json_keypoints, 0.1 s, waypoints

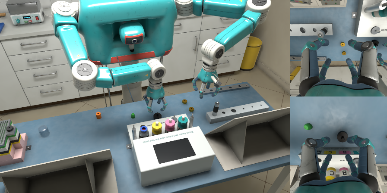R 300 59 87, 0 0 -100, 71 70 0, 59, tips 0 -36 123, 36 0 123, 0 36 123, -36 0 123. L 349 280 170, 0 0 -100, 70 -72 0, 65, tips 0 39 123, 39 0 123, 0 -39 123, -39 0 123. Base. Camera 1068 -172 838, -74 18 -65, 25 97 -2
{"right": {"points": [300.2, 59.5, 207.5, 271.7, 31.1, 87.7, 328.0, 86.9, 87.3], "thumb": [0.0, -36.5, 122.8], "index": [36.1, 0.0, 122.6], "middle": [0.0, 36.1, 123.0], "ring": [-35.8, 0.0, 122.9]}, "left": {"points": [349.4, 279.4, 290.2, 378.6, 249.3, 170.0, 319.6, 310.3, 170.3], "thumb": [0.0, 39.2, 122.9], "index": [39.4, 0.0, 122.8], "middle": [0.0, -39.1, 122.6], "ring": [-38.9, 0.0, 122.6]}, "base": [0.0, 0.0, 0.000]}

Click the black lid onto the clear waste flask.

{"right": {"points": [294.0, 72.8, 182.7, 267.3, 45.5, 62.3, 323.3, 101.0, 63.1], "index": [36.2, 0.0, 122.6], "middle": [0.0, 35.8, 122.9], "ring": [-36.0, 0.0, 122.9]}, "left": {"points": [307.4, 339.8, 267.1, 337.2, 310.1, 147.0, 277.0, 370.2, 147.3], "thumb": [0.0, 39.4, 122.9], "index": [39.7, 0.0, 122.8], "middle": [0.0, -39.5, 122.7], "ring": [-39.3, 0.0, 122.6]}, "base": [0.6, 0.0, 0.001]}
